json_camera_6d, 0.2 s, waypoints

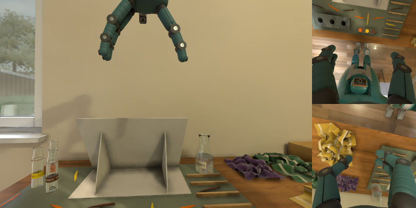R 422 123 241, 0 100 0, -96 0 -29, 55, tips 0 -37 145, 12 35 147, -12 35 147. L -21 -100 243, 0 100 0, 99 0 13, 126, tips 0 75 145, 12 -74 147, -12 -74 147. Base. Head -7 -1. Camera 326, 0 -100 1
{"right": {"position": [0.422, 0.123, 0.241], "rotation": [0.289, -0.005, -0.957, -0.957, 0.003, -0.289], "gripper": 0.055, "thumb": [0.000, -0.037, 0.145], "index": [0.012, 0.035, 0.147], "middle": [-0.012, 0.035, 0.147]}, "left": {"position": [-0.021, -0.100, 0.243], "rotation": [-0.127, 0.005, 0.992, 0.992, 0.002, 0.127], "gripper": 0.126, "thumb": [0.000, 0.075, 0.145], "index": [0.012, -0.074, 0.147], "middle": [-0.012, -0.074, 0.147]}, "base": [0.000, 0.000, 0.000], "head": [-0.127, -0.010]}

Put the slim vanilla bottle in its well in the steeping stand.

{"right": {"position": [0.420, 0.123, 0.228], "rotation": [0.256, -0.005, -0.967, -0.967, 0.004, -0.256], "gripper": 0.055, "thumb": [0.000, -0.037, 0.145], "index": [0.012, 0.036, 0.146], "middle": [-0.012, 0.036, 0.146]}, "left": {"position": [-0.021, -0.100, 0.243], "rotation": [-0.127, 0.004, 0.992, 0.992, 0.002, 0.127], "gripper": 0.126, "thumb": [0.000, 0.075, 0.145], "index": [0.012, -0.074, 0.147], "middle": [-0.012, -0.074, 0.147]}, "base": [0.000, 0.000, 0.000], "head": [-0.127, -0.010]}
